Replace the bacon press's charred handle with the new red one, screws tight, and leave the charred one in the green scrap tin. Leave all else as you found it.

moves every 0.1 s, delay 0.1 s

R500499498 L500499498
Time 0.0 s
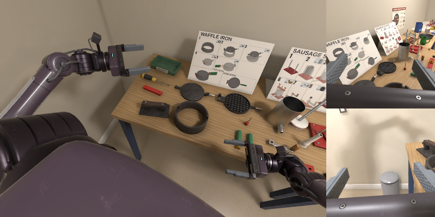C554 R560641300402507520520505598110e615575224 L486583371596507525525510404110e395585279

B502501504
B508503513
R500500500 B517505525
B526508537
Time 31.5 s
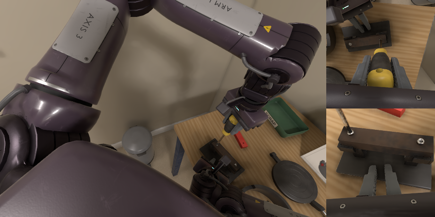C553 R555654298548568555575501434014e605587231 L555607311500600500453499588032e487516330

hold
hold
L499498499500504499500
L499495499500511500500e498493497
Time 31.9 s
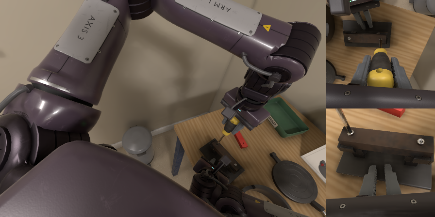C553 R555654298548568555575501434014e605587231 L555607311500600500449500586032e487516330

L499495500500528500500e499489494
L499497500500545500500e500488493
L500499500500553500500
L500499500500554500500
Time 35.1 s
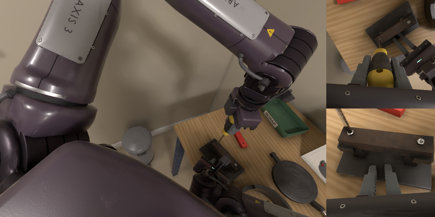C553 R555654298548568555575501434014e605587231 L555607311500600500512500401032e488505323

L499501500499447500500e499513510
L499501500499447499500
L499501499499447499500
L500501499500447500500e501509505
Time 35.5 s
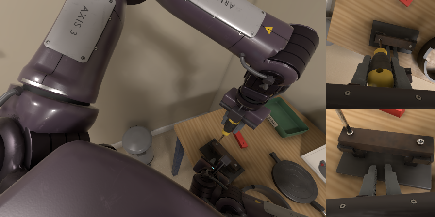C553 R555654298548568555575501434014e605587231 L555607311500600500573500431032e487509326

L500501499499447500500
L500501499499447500500e500510506
L499501499499448500500
L499501499500447499500e500504502
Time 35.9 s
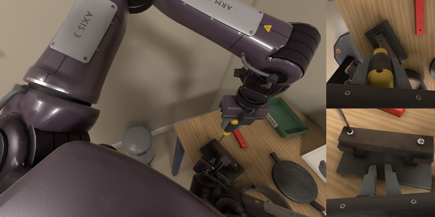C553 R555654298548568555575501434014e605587231 L555607311500600500599500514032e487514329

L499501499500447499500e500502501
L500501499499448500500e501499499
L500501499499447500500e501501500
L500501499500447500500e501501500
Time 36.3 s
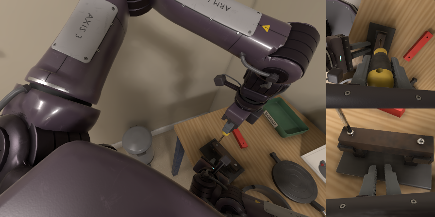C553 R555654298548568555575501434014e605587231 L555607311500600500567500574032e487514329

L500501499500448500500e500501500
L500501499499448499500e500503501
L500501499500447499500e500501501
L500501499500451500500
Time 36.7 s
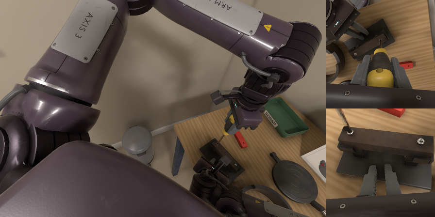C553 R555654298548568555575501434014e605587231 L555606311500600500493500600032e487514329

L500501500499470500500e500504502
L499501500499489499500
hold
hold
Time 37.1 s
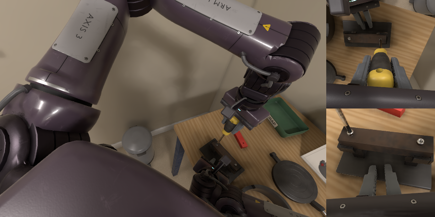C553 R555654298548568555575501434014e605587231 L555607311500600500448500586032e486515330

L500498499500505500500
L500495499500512500500
L500495499500529500500
L499497500500545500500e501489493
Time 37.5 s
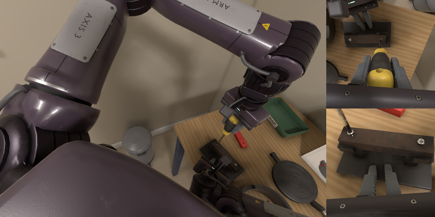C553 R555654298548569555575501434014e605587231 L555605311500600500460500592032e486513329

L499499501500553500500
L500499501500554500500
L500500501501554500500e503487490
L500500500501555500500
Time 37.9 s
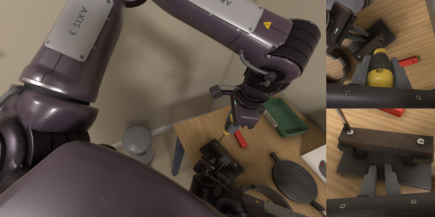C553 R555654298548568555575501434014e605587231 L555605311500600500538500593032e486508326

L500499500500555500500
L500499500500554500500e503487488
L501499500500554500500
L501499500500554500500
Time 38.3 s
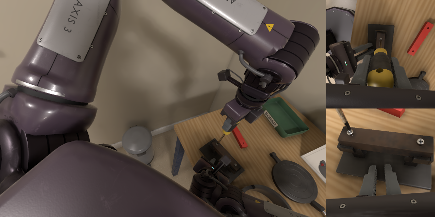C553 R555654298548568555575501434014e605587231 L555605311500600500594500534032e487502321

L501500500500554500500e503488487
L500500500500555500500
L500499500500555500500
L500499499500554500500
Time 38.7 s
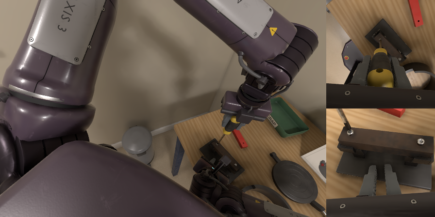C553 R555654298548568555575501434014e605587231 L555605311500600500589500454032e488497315

L500500499500554499500e502495493
L500500499500555500500e501500500
L500499500500555500500e501500500
L500499500500554500500e501500499
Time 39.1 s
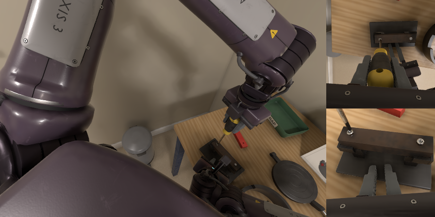C553 R555654298548568555575501434014e605587231 L555605311500600500535500406032e488495313

L499500499500554500500e501500499
L499500498500554500500e501499498
L499499499500555500500e501500499
L499500499500552500500e501502502
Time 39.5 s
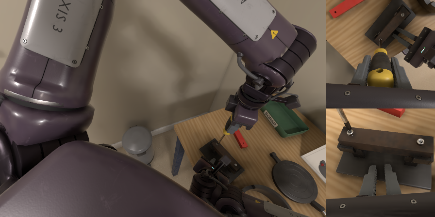C553 R555654298548568555575501434014e605587231 L555605311500600500455500411032e489495312

L499503499500539500500e502505504
L499506500500521500500
L500505501500490500500
L500502500499462500500
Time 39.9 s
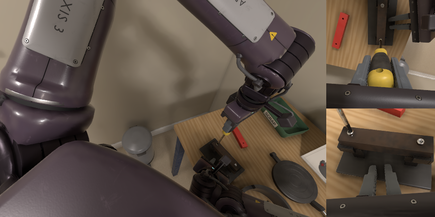C553 R555654298548568555575501434014e605587231 L555607311500600500415500448032e489496314

L500501500499450500500
L500501500499447499500
L499501500500447499500
L499501500500447499500
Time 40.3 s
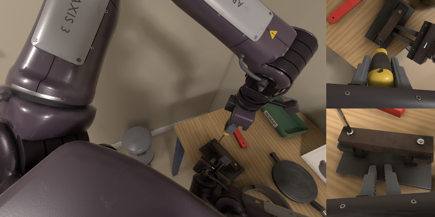C553 R555654298548568555575501434014e605587231 L555606311500600500463500407032e488501319

L500501500499447500500e499513511
L500501500499447500500
L500501499500447500500
L499501499500446499500
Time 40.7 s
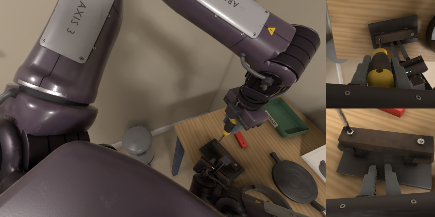C553 R555654298548568555575501434014e605587231 L555606311500600500540501408032e488506324

L499501500499447499500e498513510
L499502500499447499500e499508506
L500502499499447500500
L500502499500447500500e500511506
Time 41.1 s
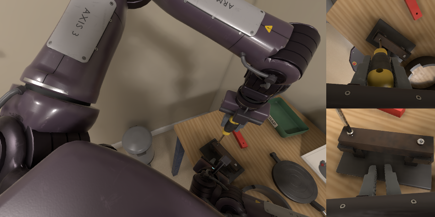C553 R555654298548568555575501434014e605587231 L555607311500600500594500465032e487510327

L499502499500447500500
L499502500499446499500e499507504
L499502500499447499500e499502502
L500502499500447499500e500500500
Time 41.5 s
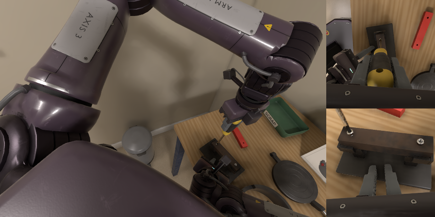C553 R555654298548568555575501434014e605587231 L555606311500600500586500551032e487514329

L500502499500447500500e501501500
L500502499500447500500e500503502
L500502499500447500500e500501501
L500502499500447499500
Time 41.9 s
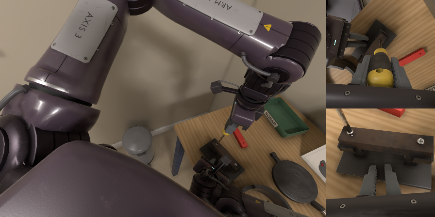C553 R555654298548568555575501434014e605587231 L555606311500600501524500597032e487514329

L499502499500447499500e499503502
L500502500499450499500e499499500
L500502500499469500500
L500502499500488500500
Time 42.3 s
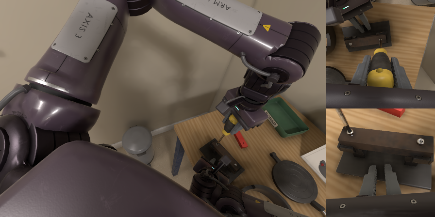C553 R555654298548568555575501434014e605587231 L555606311500600500458500591032e487514329

hold
hold
L499498500499504500500
L499495500499511500500
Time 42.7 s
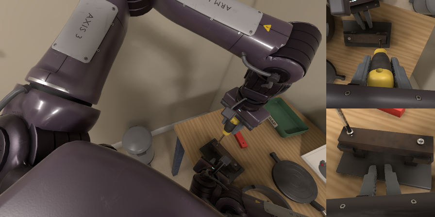C553 R555654298548568555575501434014e605587231 L555606311500600500449499586032e487514330

L499495500500528500500
L499497500501545500500e500488493
L499499500500553500500
L500499500500554500500e501487491
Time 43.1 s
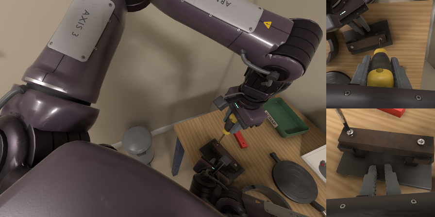C553 R555654297548568555575501434014e605587231 L554605311500600500498500600032e486510327

L501500501500554500500
L500500501500554500500e502487490
L500500500500554500500
L500499500500554500500
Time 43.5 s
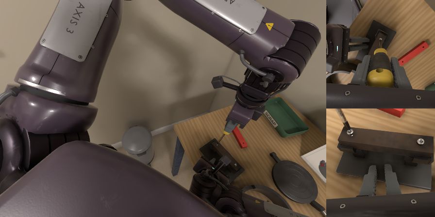C553 R555654298548569555575501434014e605587231 L555605311500600500564500576032e486506324

L501499500500555500500e503487488
L501499500500555500500
L501499500500554499500
L500500500500554499500e503488486
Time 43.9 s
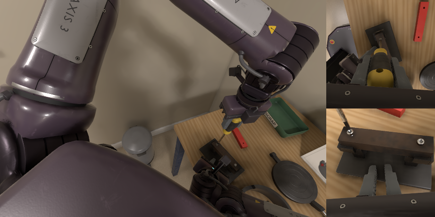C553 R555655298548569555575501434014e605587231 L555605311500600500600500504032e487500319

L500500500501555500500
L500499499501555500500e504495491
L500499499500554500500
L500500499500554500500e501500499
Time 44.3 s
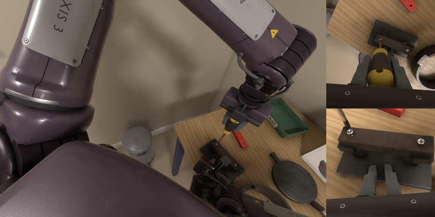C553 R555654298548568555575501434014e605587231 L555605311500600500570500429032e488496314

L500500499500554500500e501502501
L500500499500554500500e502500499
L499499500500554500500e501500499
L499499499500555500500e501502502
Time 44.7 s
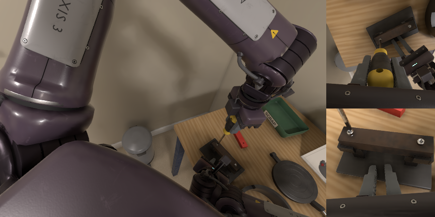C553 R555654298548569555575501434014e605587231 L555605311500600500495500400032e489495313

L499500499500555501500e501501500
L499500499500552501500e502502500
L499503499500539500500
L499506500500521500500
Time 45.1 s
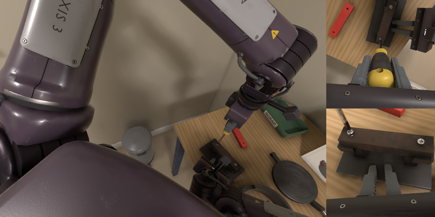C553 R555654298548568555575501434014e605587231 L555605311500600500419500441032e489495313

L500504500500490500500
L500501500500462500500
L500501501499450499500
L499501501499447499500
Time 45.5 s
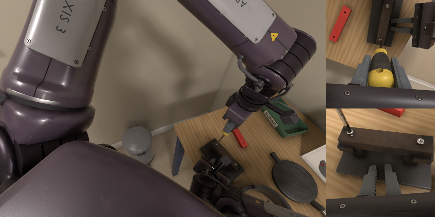C553 R555654298548568555575501434014e605587231 L555606311500600501430500429032e489497315

L500501500500446500500
L500501500500447500500
L499501500500447499500e498513512
L499501500500446499500
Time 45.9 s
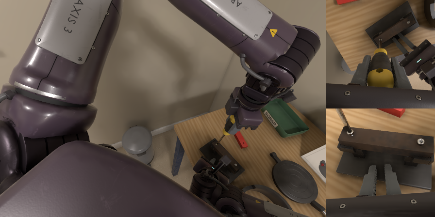C553 R555654298548568555575501434014e605587231 L555606311500600500511501401032e488504322

L499502500499447500500
L499502500499447500500
L499502500499447500500e499512509
L499502500499447499500
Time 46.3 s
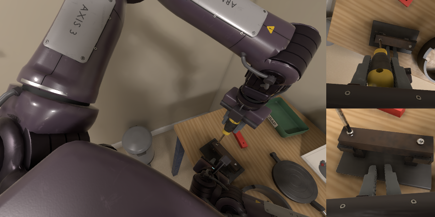C553 R555654298548568555575501434014e605587231 L555606311500600501579501439032e487509326

L499502499500447500500e500509506
L499502499500447500500
L499502499500447500500e500511506
L499502499499447500500e499509505
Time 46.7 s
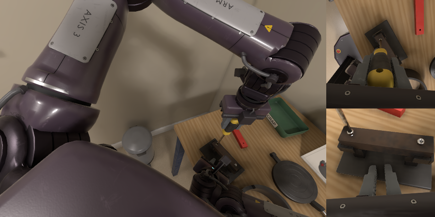C553 R555654298548568555575501434014e605587231 L555606311500600501600500504032e487512328

L499502500499446499500e499503502
L499502499500447499500e500502501
L500502499500447500500e501500500
L500502499500447500500
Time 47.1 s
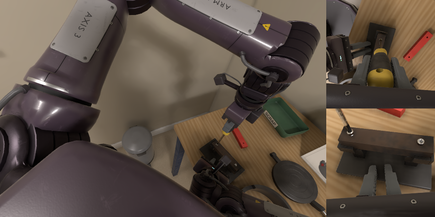C553 R555654298548568555575501434014e605587231 L555606311500600500567500574032e486514329

L500502499500447500500e501501500
L500502500499447499500e499500500
L500502499500447499500
L500502499500451499500
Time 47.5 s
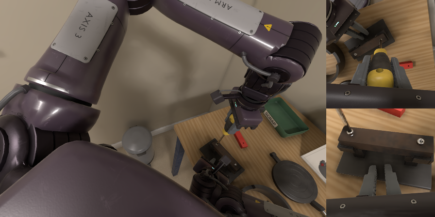C553 R555654298548568555575501434014e605587231 L555606311499600500494500600032e487514329

L500502500500469499500
hold
L500502500500498500500
hold
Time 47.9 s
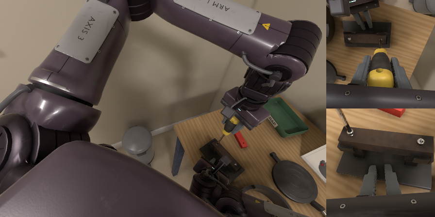C553 R555654298548568555575501434014e605587231 L555606311500600500449500586032e487517331

hold
L499498499500503499500e498493497
L499495499500510499500e498486494
L499495500500528500500e499482491
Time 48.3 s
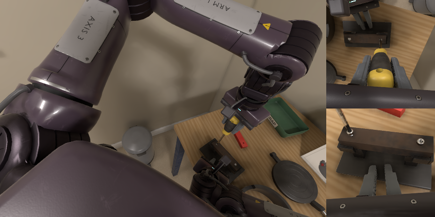C553 R555654298548568555575501434014e605587231 L555606311500600500451500587032e486516330

L499497500500545500500e501484490
L500499500500553500500
L500500501500554500500
L500500501500554500500
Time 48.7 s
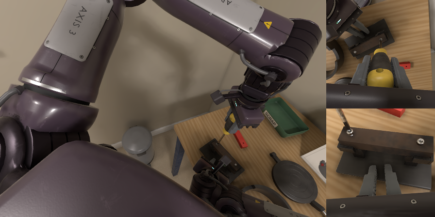C553 R555654298548568555575501434014e605587231 L555605311500600500518500598032e486508326

L500499501500555500500
L500499501501555500500
L500499500501554500500e503488489
L501500500500554500500
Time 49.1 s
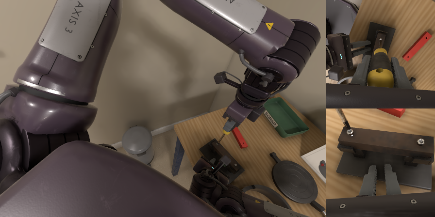C553 R555654298548569555575501434014e605587231 L555605311500600500585500553032e486504322

L501500500500555500500e504488487
L501499500500554500500
L500499499500554500500
L500500499500555500500e504488486
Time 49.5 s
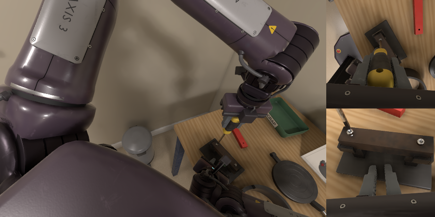C553 R555654298548568555575501434014e605587231 L555605312500600500599500483032e487499318

L501500499500555500500
L501499499500554500500e503494491
L500499499500554500500e501499498
L499499499500554500500e500501500
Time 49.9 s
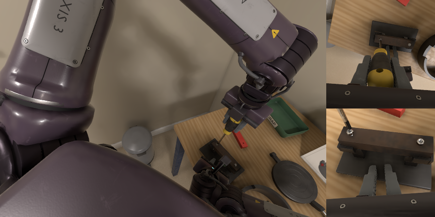C553 R555654298548568555575501434014e605587231 L555605311500600500554500416032e489495313

L499500499500554500500e501501500
L499500499500554500500e501501500
L500499499500555500500e501501501
L500499499500555500500
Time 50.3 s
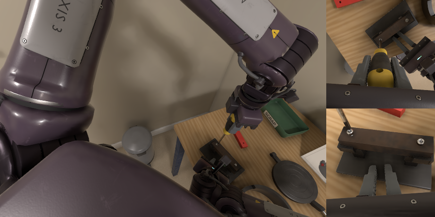C553 R555654298548569555575501434014e605587231 L555605311500600500475500403032e489495313

L499500499500552500500e501500500
L498503499500539500500
L499506500500521501500
L499505501500490501500
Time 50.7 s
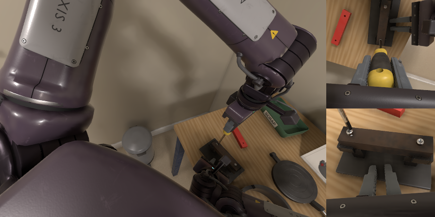C553 R555654298548568555575501434014e605587231 L555606310500600500416500445032e488495313

L500502500500463500500
L500501500499450499500
L500501501499447499500
L500501500499447499500
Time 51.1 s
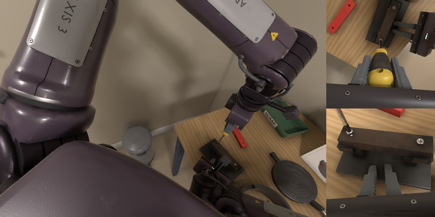C553 R555654298548568555575501434014e605587231 L555606311500600501445500417032e489498316

L500502500500447499500
L500502500500446499500
L500501501499446499500e498514512
L499502501499447499500
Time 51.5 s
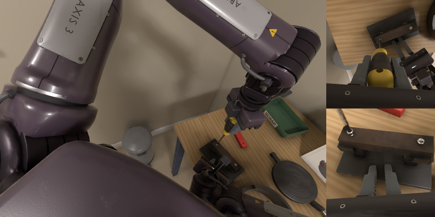C553 R555654298548568555575501434014e605587231 L555606311500600501521501402032e488504322

L499502500499447499500
L499502500500447500500
L500502500500447500500e500510506
L499502500499446499500e499507504
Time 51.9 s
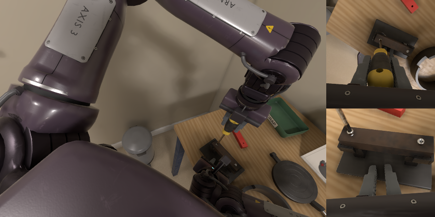C553 R555654298548568555575501434014e605587231 L555606311500600500589501455032e487510327

L499502499500446499500
L499502499500447500500
L500502500499447500500e500511507
L499502500499447499500e499502502
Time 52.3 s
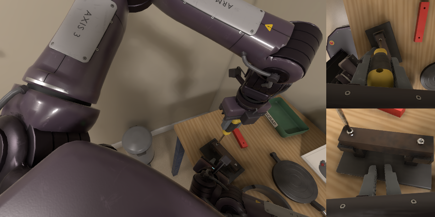C553 R555654298548568555575501434014e605587231 L555606311500600501594500533032e487514329

L499502499500447499500
L499502499500447499500e500502501
L500502499499447500500e500501500
L500502499500447500500e501501500
